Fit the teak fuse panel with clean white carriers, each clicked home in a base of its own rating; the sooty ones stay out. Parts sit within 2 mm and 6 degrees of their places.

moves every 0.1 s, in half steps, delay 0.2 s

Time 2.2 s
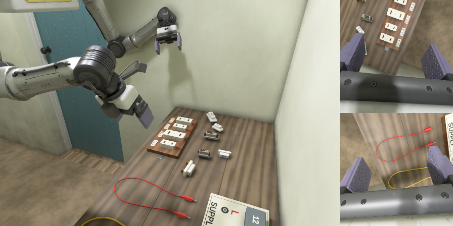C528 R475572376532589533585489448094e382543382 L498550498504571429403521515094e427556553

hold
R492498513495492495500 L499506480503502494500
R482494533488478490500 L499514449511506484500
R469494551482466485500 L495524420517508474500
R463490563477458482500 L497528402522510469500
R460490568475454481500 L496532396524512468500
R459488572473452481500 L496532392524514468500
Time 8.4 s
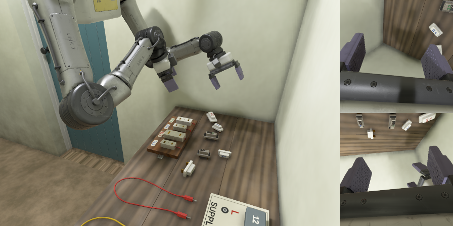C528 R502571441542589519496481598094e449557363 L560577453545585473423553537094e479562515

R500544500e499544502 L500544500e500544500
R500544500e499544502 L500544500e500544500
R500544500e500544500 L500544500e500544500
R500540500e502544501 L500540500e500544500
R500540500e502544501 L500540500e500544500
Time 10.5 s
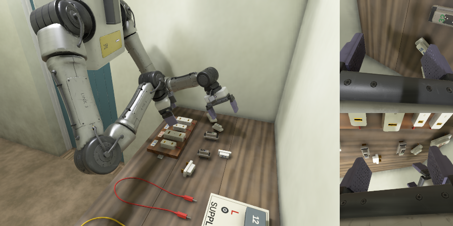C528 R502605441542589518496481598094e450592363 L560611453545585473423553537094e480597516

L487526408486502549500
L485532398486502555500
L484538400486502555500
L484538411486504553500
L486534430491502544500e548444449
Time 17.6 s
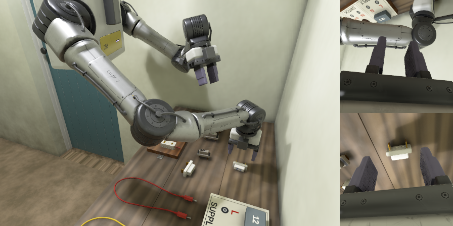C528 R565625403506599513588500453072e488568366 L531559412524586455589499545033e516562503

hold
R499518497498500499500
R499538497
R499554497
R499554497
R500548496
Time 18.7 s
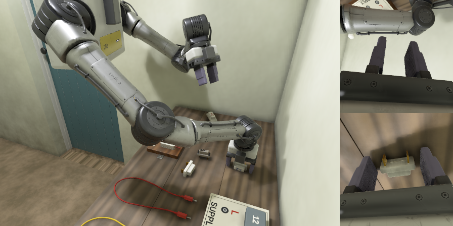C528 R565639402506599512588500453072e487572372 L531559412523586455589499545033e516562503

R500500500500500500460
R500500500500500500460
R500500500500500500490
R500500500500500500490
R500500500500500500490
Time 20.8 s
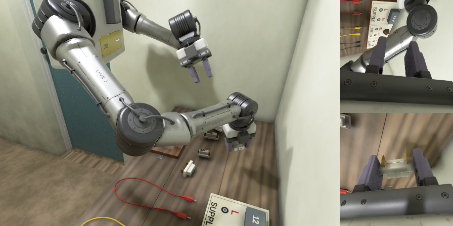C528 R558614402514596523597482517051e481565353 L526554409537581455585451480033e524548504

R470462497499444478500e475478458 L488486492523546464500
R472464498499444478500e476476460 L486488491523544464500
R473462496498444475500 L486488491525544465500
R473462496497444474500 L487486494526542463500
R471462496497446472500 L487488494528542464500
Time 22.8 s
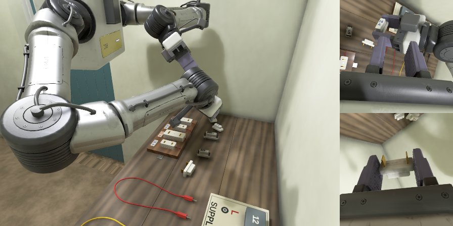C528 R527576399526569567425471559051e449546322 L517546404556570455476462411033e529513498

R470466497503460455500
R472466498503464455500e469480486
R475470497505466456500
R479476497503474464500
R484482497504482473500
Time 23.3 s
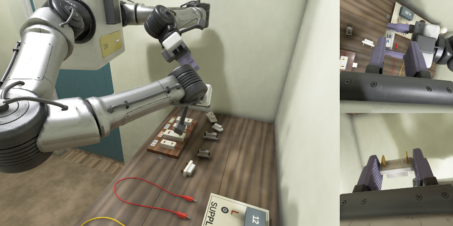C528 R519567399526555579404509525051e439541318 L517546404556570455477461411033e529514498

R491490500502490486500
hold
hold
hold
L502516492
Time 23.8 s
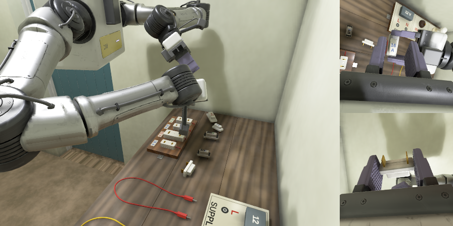C528 R517564399525551582404520517051e436540317 L517546404556570455477461411033e529514498

L504532486
L505546480
L505546480
L504540482
L504530486500500500467
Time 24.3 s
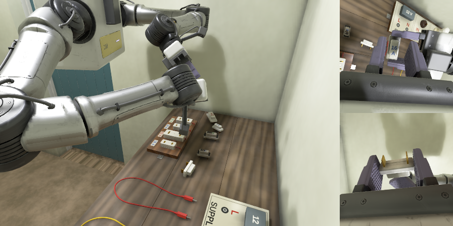C528 R517564398525551582404520517051e436540317 L518554401556570455477462411033e528518495

L502518492
L502508496
hold
hold
hold
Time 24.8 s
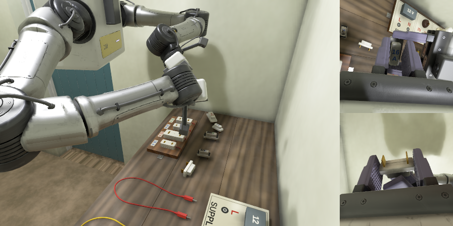C528 R517564399525551582404520517051e436540317 L519558399556570455477462411018e528521493

hold
hold
hold
R500500500500500500521
hold
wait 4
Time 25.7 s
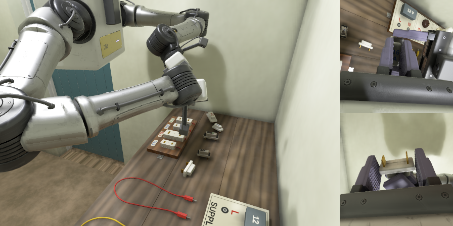C528 R517564398525551582404520517065e436540317 L519558399556570455477462411014e528521493

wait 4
R498500486 L498492504
R496500472 L498482508
R492502455 L496470514
R492506450496500498500 L492468518
R495514458483500494500 L478490534509504504500
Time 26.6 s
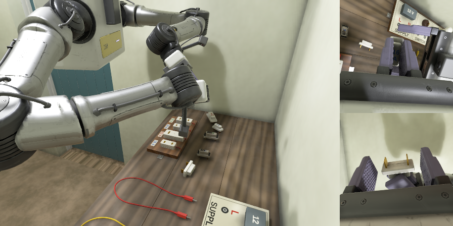C528 R517564396525551582404520517072e434539317 L519557400556570455477462411014e528520494

R498522475467500491500 L464522549517508506500
R500528485453502487500 L454550560523510508500
R501530483448502485500 L451566563524510509500
R501530478445500486500 L456578557523510508500
R501530478444500487500 L461586550520508505500
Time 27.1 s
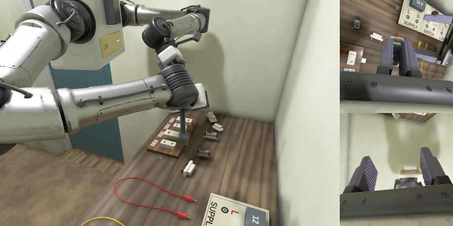C528 R516568387529565570405529512072e431533315 L512558410551576460473470409014e529518499

R503530479442500487500 L467590542517506501500
R503530479442500487500 L472594538515504500500
R502528477441498488500 L474596532513504501500
R502526477443498489500 L477596531513504501500
R504524478447500491500 L478598529513506500500
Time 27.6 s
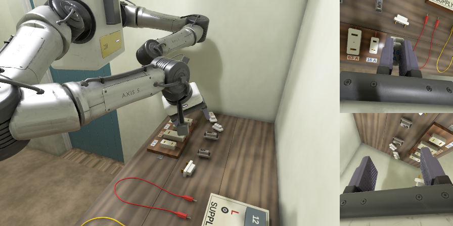C528 R516576381538587531409542494072e435535316 L502580422546584470468484406014e529528501

R502520481451500493500 L478598528513506500500
R500516485460500495500 L482592525513504501500
R501512489470500497500 L485584522513504501500
R501508494483500499500 L491568514511504501500
L496550505508502502500
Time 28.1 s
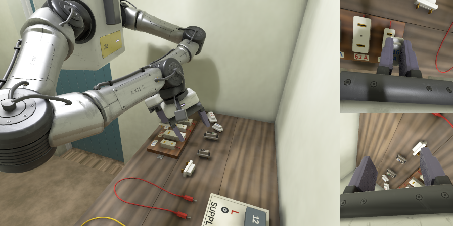C528 R516582376544589491413541474072e442542319 L497605430545587478464495407014e525541500

R501500498 L498526499
L500510500
hold
hold
L506506496
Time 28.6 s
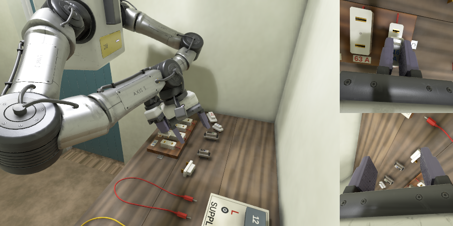C528 R516583375545588484413539471072e443544320 L495617431544588483463500407014e523547499

L515514491
L518518491500502500500
L517516492
L511514496
L505512498
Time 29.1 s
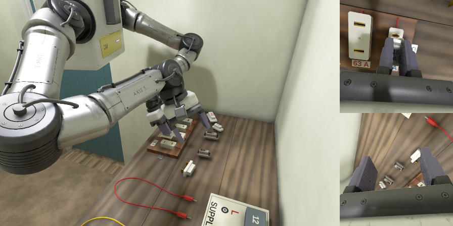C528 R516583375545588485413539471072e443544320 L498619430544588482462500407014e523547499

L500508500
L498508499
L500508500
L500508500
L500508500
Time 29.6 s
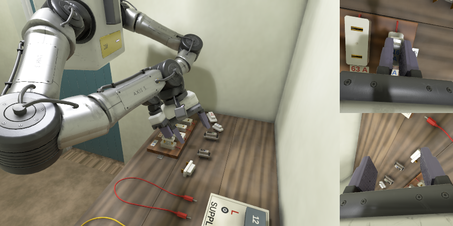C528 R516583375545588485413539471072e443544320 L499622430544588482462500408014e522549499

L500510500
hold
L500504500
hold
hold
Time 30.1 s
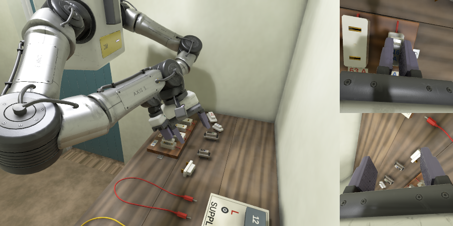C528 R516583375545588485413539471072e443544320 L499624430544588482462500408014e522550499

L500508500
L500514500
L500518500
L500518500
L500522500
L500522500
hold
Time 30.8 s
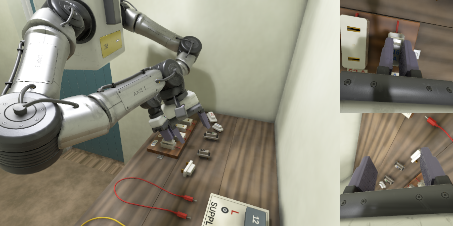C528 R516583375545588485413539471072e443544320 L499626429544588482462500408014e521551499

hold
L500512500
L500506500
L500500500
L500498500
hold
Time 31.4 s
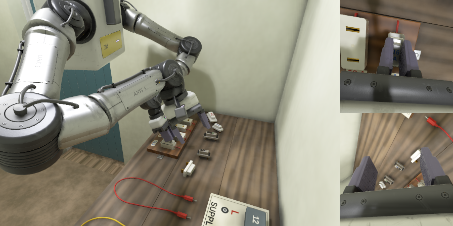C528 R516583375545588485413539471072e443544320 L499626429544588482462500408014e521551499

hold
L500498500500498500515
L500500500
hold
hold
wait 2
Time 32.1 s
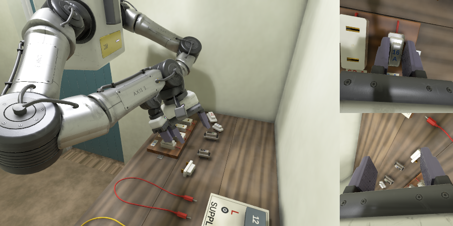C528 R516583375545588485413539471072e443544320 L499626429544588483462500407028e521551499

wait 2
R498504475515508500464 L497474501498498499500
R497510450530516503500 L493450501497494501540
R495512425542524504500 L492438494489478506540
R495512416548528507500 L494444489478460510540
R494512413549530507500 L498458486473448512540
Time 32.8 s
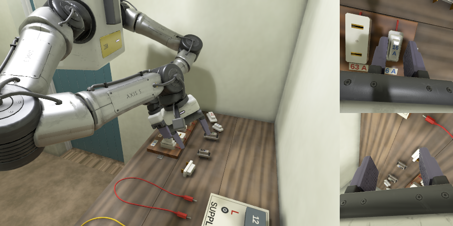C528 R516584369543590494411541483064e438540317 L498619430544588482466498406029e522549499

R495512412550530510500 L500470485472446513540
R495512412550530512500 L499480482472446513540
R496512412548530516500 L501482483471446511500
R496512419545528516500 L501484483471446511500
R495510425543526517500 L503484484472446513500
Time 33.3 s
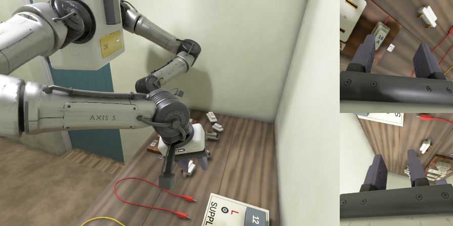C528 R514588346537590523408532525036e423523313 L498610426542589481512473404069e521555503

R495506440535520514500 L504484482472446513500e479532502
R498504457525514512500 L502484481472446513500
R499504478513508506500 L501486483472446513500
R499502493505504503500 L501490483472444513500
L501494483474446514500
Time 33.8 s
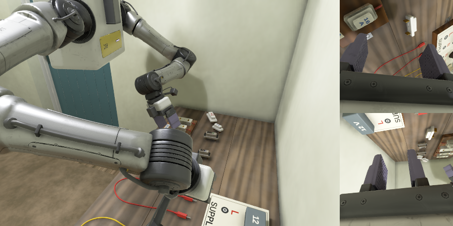C528 R514589330533584544413509548036e422522313 L499606421542588479558456431087e515564505

R500500500 L501500483474446514500
L501510483472444513500
L501516483472444513500
L501522483474446514500
L501526483474446512500
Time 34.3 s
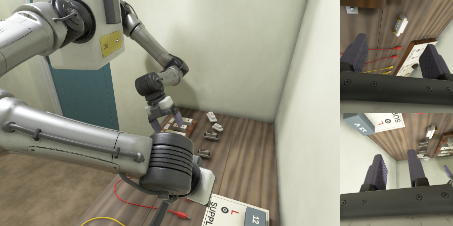C528 R514590330533583544413508549036e422522313 L499606417541588478587455480087e506575504

L501530483474446512500
L501530483474446512500e453536492
L503530484474444514500e453532492
L501530483472444513500e450532490
L501530483472446513500
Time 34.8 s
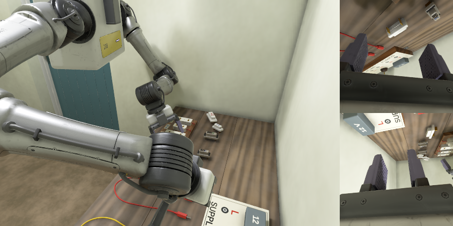C528 R513590330533583544413508549036e422522313 L500613412541588478588467534087e494586502

L501530483474446512500
L503528484476446513500
L500526485477452511500
L501522489481460509500
L502516492486472507500
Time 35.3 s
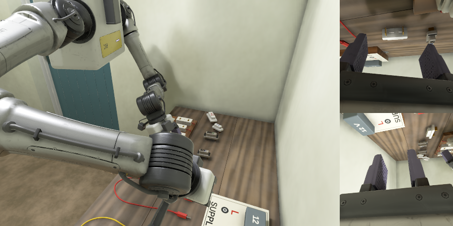C528 R513590330533583544413508549036e422522313 L500621408541588477563490577087e480594499

L501508494491484505500
hold
hold
hold
L517514492
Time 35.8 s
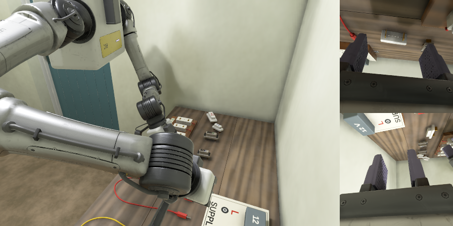C528 R513590330533583544413508549036e422522313 L500624406541588477548500588087e473596497

L533528482501498498500
L547538475e519486478
L548540472e521482474
L549542474e525478474
L545538474e532472473
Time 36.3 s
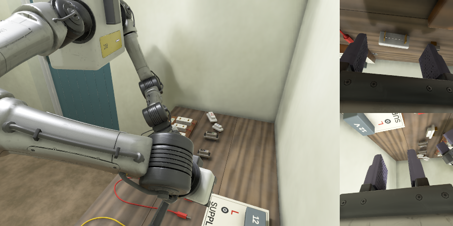C528 R513590330533583544413508549036e422522313 L507630402542588478547499588087e475594494

L539532478e529474476
L532524484500500500460e518480480
L518514490499500502460e509488489
L508506497500500500460e511492496
Le508496502
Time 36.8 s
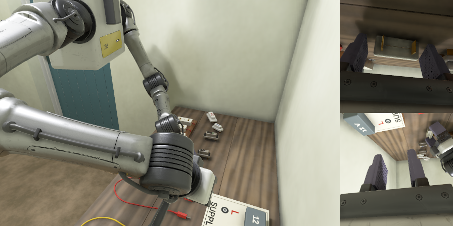C528 R514589330533583544413508549036e422522313 L517638397542588478547499588087e482588487

hold
L500500500500500500460
L500500500500500500460
L500502500500500500490
L500502500500500500490
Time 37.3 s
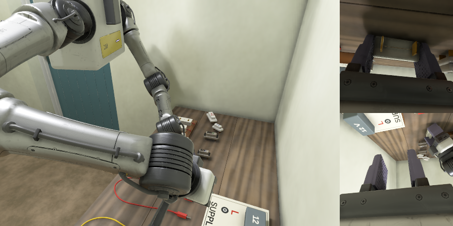C528 R513590330533583544413508549036e422522313 L518638397542588478547500588066e483587487

L500502500500500500490
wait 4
R516506523512508508500 L500478500500506500500
R533510548526516516500 L501452498500514500500
R551514572538520522500e550560512 L512426497501528498500
R556514579543522526500 L523418493502542496500
R559516582544524529500 L534426489502552492500
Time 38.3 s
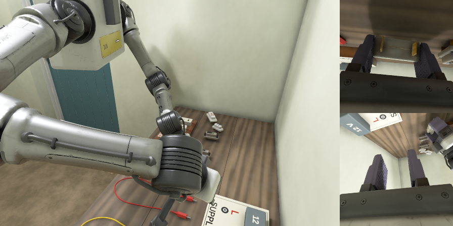C528 R518591336530580552417496555036e425527313 L518632397541588475553499585065e485587488

R559516582545524532500 L541444488501556489500
R558516584544522534500 L545460488499558488500
R557516581543520535500 L549468485498558486500e555458519
R554514578541516534500 L549470485495556482500e552456517
R551512570538514533500 L549470485494556480500
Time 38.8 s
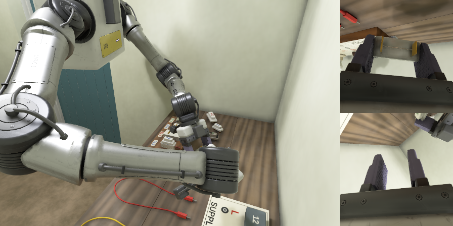C528 R533595357523562575436451560036e441544320 L527617394532585458586493551065e498579493

R542508557529510527500 L548470487494556480500
R529508542519508520500 L550472488493554477500
R516504523510504511500 L550470488490552473500
L548470487489552471500
L546472486490550469500
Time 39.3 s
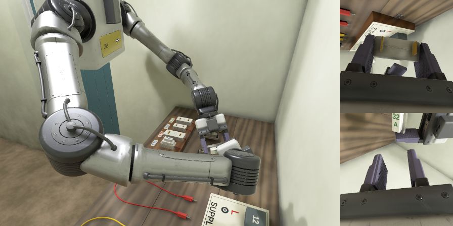C528 R544598373518545588458423548036e457556330 L541609390521576438597474501065e512566497

L548470487488550468500
L546472486486546467500
L543474489488540468500
L533478491488532473500
L523484493491524481500
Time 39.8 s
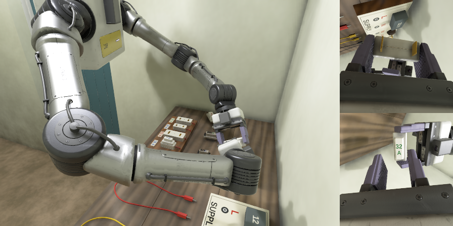C528 R544598373518545588458423548036e457556330 L552602387512565425581450470065e516559496

L514492498494512489500
L504498500498504495500
L500500500
hold
R502500501
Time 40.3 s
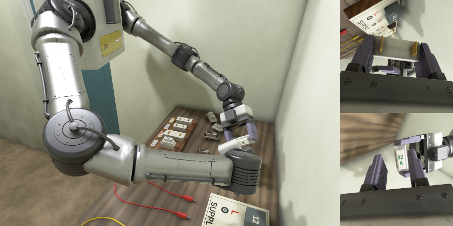C528 R544598373518545588458423548036e457556330 L557599385509559420569439462065e516558494

R511502514
R521506527
R528508539e529508518
R531508543e533508520
R528506535
R521506527500500500464
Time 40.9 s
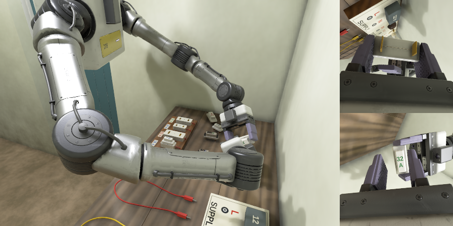C528 R547599377518545588458423548036e460558333 L557599385509559420569439462065e516558494

R512504517
R506502507
hold
R500500500
hold
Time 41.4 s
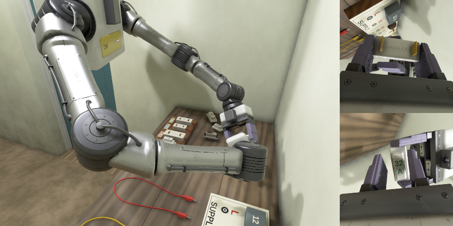C528 R552600384518545588458423548036e465559336 L557599385509559420569439462065e516558494

hold
hold
hold
R502502496
hold
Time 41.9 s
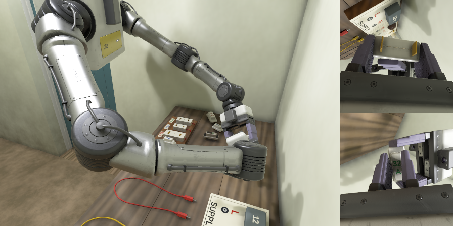C528 R552600384518544588458423548018e465559336 L557599385509560420569439462065e516558494

hold
L500500500500500500500
hold
hold
hold
L500500500
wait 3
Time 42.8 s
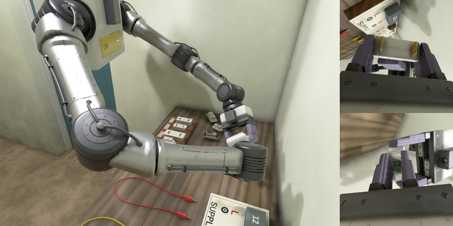C528 R552600384518544588458423548017e465560336 L557600385509560420569439462065e516558493

hold
L500500500500500500521
hold
hold
hold
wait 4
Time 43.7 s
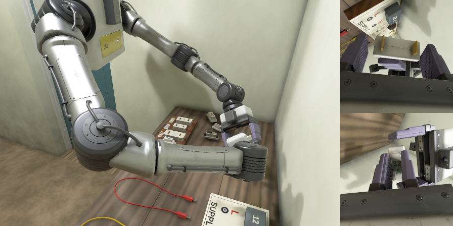C528 R552600383518545588458423548017e465559336 L557600385509560420569439462086e516558493

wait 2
R494498493 L501492516
R488496483 L504484535
R481494474 L510478555
R478492477499500497500 L514474560503500499500
R476486504490494484500 L526460543515498491500
R479482541477488469500 L535448516528494482500
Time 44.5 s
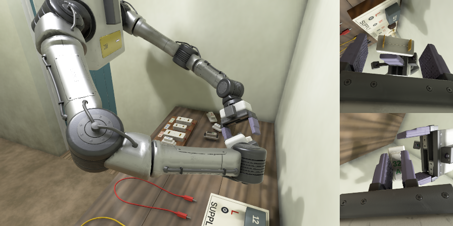C528 R550600381518545588458423548017e463559334 L558597391509560420569439462086e518558501

R478478567467482461500 L545436499540490476500
R476474575465478457500 L547432498544488472500
R473474578463474456500 L548430500544488472500
R473474578463474456500e509474491 L545438503540488475500
R475472579462472458500 L534448503533490480500
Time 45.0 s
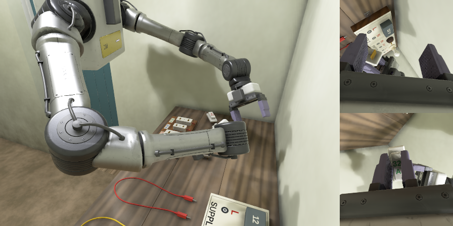C528 R544595391522557579435448555017e457555330 L567583397524575439562439450086e525542501

R474472576461470460500 L524462500525492485500
R473474578460468462500 L514480502513496491500
R473476578461466465500
R475480579460466468500
R476486577460466468500
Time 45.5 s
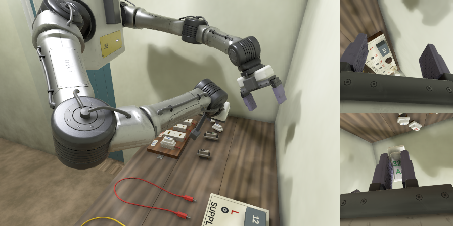C528 R537588411528573562411496545017e462550329 L575572397541583462557444440086e526528490

R476496577459464470500
R476504577458462472500
R475512579456462475500
R476520577455462477500
R474528576455460479500
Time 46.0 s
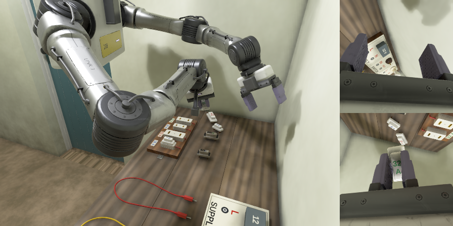C528 R531586431533585542406532509017e477552340 L575572397542582462556444440086e526528491

R474536576456460482500
R473538578455460484500
R473538578456458486500
R473538578455458488500
R475540574454458490500
